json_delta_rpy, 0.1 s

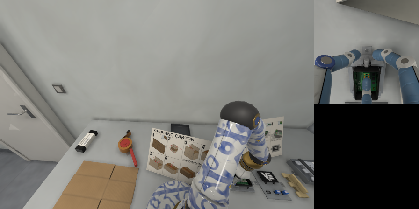R 218 -319 911, 2 12 -99, 76 -64 -6, 47, tips 0 -21 147, 18 10 147, -46 27 146. Base. Camera 26 140 1631, 80 -10 -60, -13 -99 0

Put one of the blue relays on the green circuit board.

{}
